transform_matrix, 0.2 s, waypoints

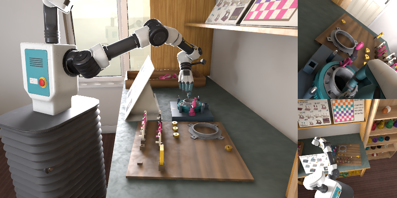R 410 -545 90, -5 -4 -100, -93 -37 6, 0, tips 15 39 124, 16 57 125, 6 45 63, -10 43 56, -22 42 51. Base. Camera -681 -836 477, 84 41 -34, 43 -90 -2
matrix: 0.367 -0.929 -0.046 0.410 -0.930 -0.366 -0.043 -0.545 0.024 0.058 -0.998 0.090; gripper: 0.000; thumb: 0.015 0.039 0.124; index: 0.016 0.057 0.125; middle: 0.006 0.045 0.063; ring: -0.010 0.043 0.056; little: -0.022 0.042 0.051
base: 0.000 0.000 0.000

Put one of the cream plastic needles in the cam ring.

matrix: 0.367 -0.929 -0.045 0.411 -0.930 -0.366 -0.043 -0.545 0.023 0.058 -0.998 0.089; thumb: 0.015 0.036 0.124; index: 0.016 0.061 0.125
